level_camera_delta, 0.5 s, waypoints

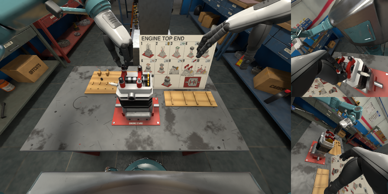R 217 166 250, 0 100 0, -86 0 50, 96, tips 16 -12 123, 21 105 124, 4 106 126. L -75 208 281, 0 100 0, -84 0 55, 4, tips 18 -32 124, 16 -57 125, 6 -45 63. Base. Head 0 55. Camera 495, 0 82 57, 100 0 0

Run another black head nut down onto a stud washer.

R500500500500500500499t500500501i500501500m500500500 L501500500500500500506t500504500i500496500m500500500 E499500
